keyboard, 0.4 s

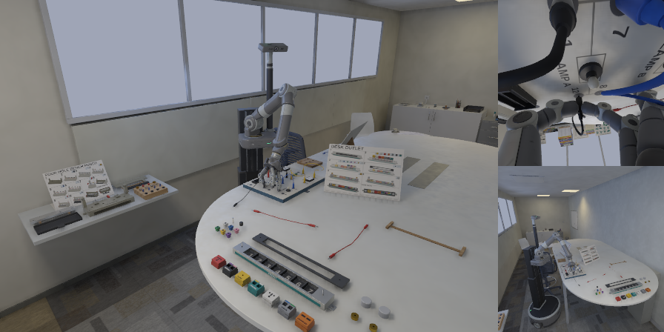R 81 749 1690, -38 79 -47, 63 -15 -76, 4, tips 0 -16 159, 30 98 175, 0 11 162, -30 99 175. Base. Camera 798, -1 35 94, 100 2 0

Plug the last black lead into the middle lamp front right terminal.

> r11 w1 i10 e4 l12 z15 thumb 0 -12 5 index 0 15 -11 middle 0 22 7 ring 0 16 -12
